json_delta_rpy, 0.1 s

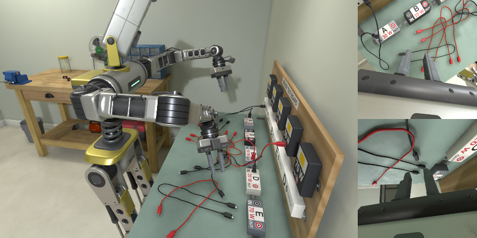R 463 -123 939, 30 -50 -81, 87 49 2, 27. L 452 390 1083, 31 -31 -90, -72 -70 0, 27. Base. Camera 491 -785 1474, -22 87 -44, 97 24 -3

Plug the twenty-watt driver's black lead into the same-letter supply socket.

{"right": {"position": {"x": -0.2, "y": -1.0, "z": -6.6}, "rotation": {"roll": -1.4, "pitch": -0.8, "yaw": 2.4}}}
